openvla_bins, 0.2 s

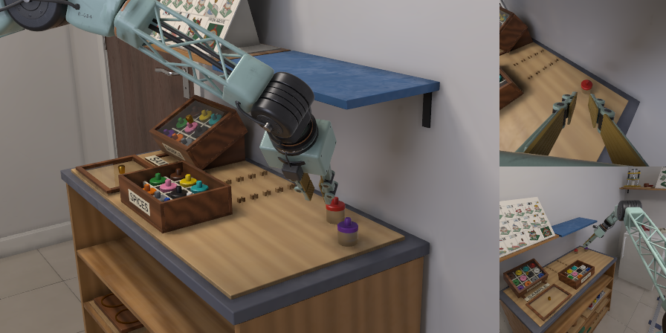R 145 52 1495, 26 47 84, 91 16 -37, 32. Base. Camera 1480, -4 -94 -33

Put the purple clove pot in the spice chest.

155 137 113 128 135 123 46 128 128 128
